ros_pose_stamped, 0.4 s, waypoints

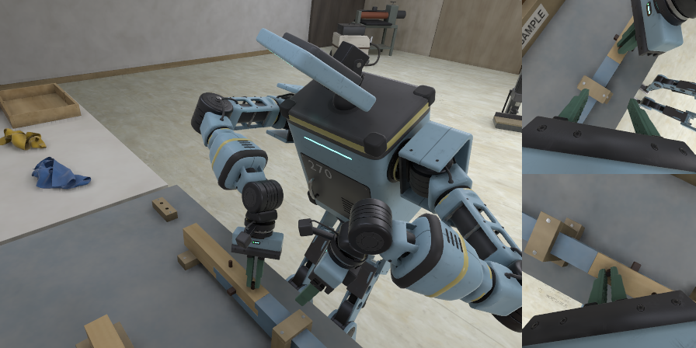R 495 104 104, 25 20 -95, 64 -77 1, 8. L 462 243 186, 14 -39 -91, -94 -34 0, 70. Base. Camera 884 564 742, -57 -65 -50, -77 64 4
right_pose: {position: {x: 0.4954, y: 0.1041, z: 0.1037}, orientation: {x: -0.928, y: -0.336, z: -0.151, w: 0.051}}
right_gripper: {position: 0.0084}
left_pose: {position: {x: 0.4618, y: 0.2431, z: 0.1863}, orientation: {x: 0.800, y: -0.561, z: 0.174, w: 0.123}}
left_gripper: {position: 0.0700}
base: {forward: 0.0000, left: 0.0000, turn_left: 0.000}

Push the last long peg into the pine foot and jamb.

right_pose: {position: {x: 0.4954, y: 0.1041, z: 0.0996}, orientation: {x: -0.931, y: -0.332, z: -0.145, w: 0.050}}
right_gripper: {position: 0.0284}
left_pose: {position: {x: 0.4615, y: 0.2427, z: 0.1864}, orientation: {x: 0.799, y: -0.562, z: 0.172, w: 0.123}}
base: {forward: -0.0001, left: 0.0001, turn_left: 0.000}
